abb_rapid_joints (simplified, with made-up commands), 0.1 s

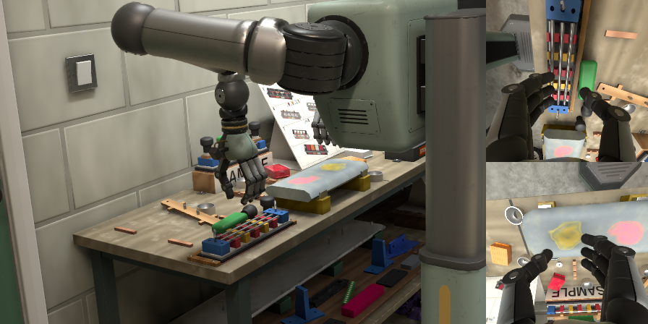R joints 121 76 -122 121 -84 4 43, 410 -405 157, 1 0 -100, 0 100 0, 45, tips 0 -32 145, 23 31 146, 0 30 146, -23 30 147. L joints 102 15 -108 115 -71 4 9, 409 24 113, -1 -1 -100, 100 0 -1, 40, tips 0 30 145, 23 -28 147, 0 -28 147, -23 -28 147. Torso joints 787. Base. Camera -563 1248 585, 60 -76 -25, -80 -60 -6
T_ROB_R: MoveAbsJ [120.9,76.2,-122.3,121.2,-83.8,4.3,43.2], v10, fine, tool0;
T_ROB_R: g_MoveTo 44.9;
T_ROB_R: Set_thumb [0.0,-32.4,145.4];
T_ROB_R: Set_index [23.0,30.7,146.5];
T_ROB_R: Set_middle [0.0,30.2,146.4];
T_ROB_R: Set_ring [-23.0,30.4,146.5];
T_ROB_L: MoveAbsJ [101.8,14.9,-108.4,115.2,-70.9,4.3,9.2], v10, fine, tool0;
T_ROB_L: g_MoveTo 39.9;
T_ROB_L: Set_thumb [0.0,29.6,144.8];
T_ROB_L: Set_index [23.0,-27.7,146.8];
T_ROB_L: Set_middle [0.0,-27.9,146.9];
T_ROB_L: Set_ring [-23.0,-27.8,146.5];
Set_torso [787.3];
Set_base [0.0,0.0,0.0];

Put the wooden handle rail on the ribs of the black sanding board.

T_ROB_R: MoveAbsJ [120.8,76.6,-122.5,120.8,-83.7,4.3,42.4], v40, fine, tool0;
T_ROB_R: g_MoveTo 45.0;
T_ROB_R: Set_thumb [0.0,-32.0,145.3];
T_ROB_R: Set_index [23.0,30.8,146.4];
T_ROB_R: Set_middle [0.0,30.7,146.2];
T_ROB_R: Set_ring [-23.0,31.0,146.4];
T_ROB_L: MoveAbsJ [101.8,14.3,-108.4,114.8,-71.0,4.5,9.4], v40, fine, tool0;
T_ROB_L: g_MoveTo 40.1;
T_ROB_L: Set_thumb [0.0,29.8,144.8];
T_ROB_L: Set_index [23.0,-28.4,146.7];
T_ROB_L: Set_middle [0.0,-27.3,146.9];
T_ROB_L: Set_ring [-23.0,-27.9,146.5];
Set_base [0.0,-17.7,0.0];
